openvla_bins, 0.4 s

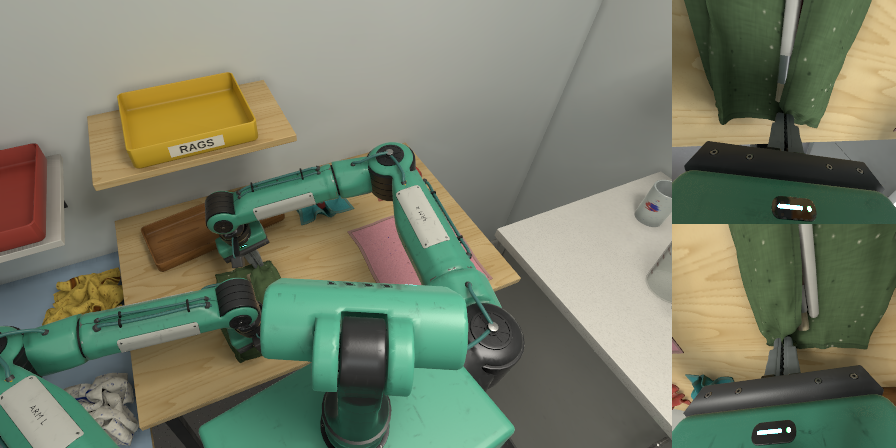R -198 96 1111, 22 58 79, -90 44 -8, 2. L -136 266 970, 22 58 78, 90 -44 8, 2. Base. Camera 921, 1 -67 -74

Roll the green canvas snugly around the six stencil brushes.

128 128 128 128 128 128 3 128 128 128 128 128 128 10 128 128 128
